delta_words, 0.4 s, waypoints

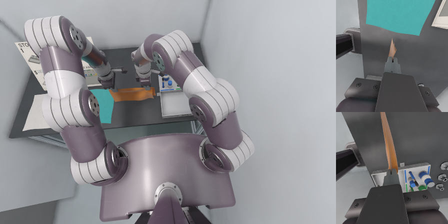R -112 687 455, 0 100 0, -10 0 99, 2. L -292 687 442, 0 100 0, -9 0 100, 2. Base. Head -6 66. Camera 854, 0 91 41, 100 0 0

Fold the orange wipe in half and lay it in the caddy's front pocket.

R up 3 tipaway 0 open 1 L up 4 tipaway 0 open 1 B500500500
